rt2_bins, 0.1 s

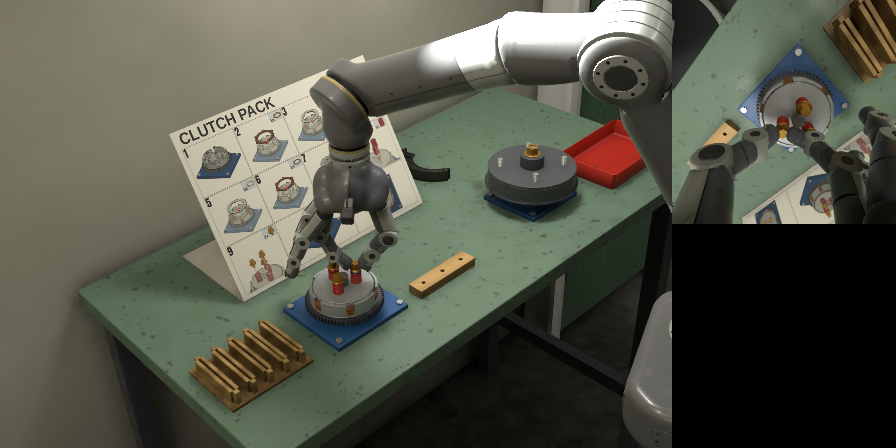R 598 82 100, 2 1 -100, 93 36 2, 7, tips 0 -17 175, 30 95 176, 0 13 177, -30 94 176. Base. Camera 55 1055 897, 42 -72 -55, -88 -46 -7

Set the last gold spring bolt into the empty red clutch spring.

0 128 128 128 127 129 85 255 128 128 128 128 128 128 128 128 128 128 128 128 128 128 128
